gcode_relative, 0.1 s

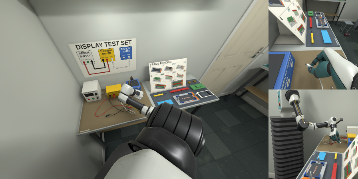R 322 -542 63, 35 -36 -86, -87 -46 -16, 0, tips 19 38 125, 16 55 125, 6 45 63, -10 43 56, -22 42 51. Base. Head -55 46. Camera 36 -72 706, 40 -57 -72, -82 -57 0

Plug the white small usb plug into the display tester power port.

G4 P0
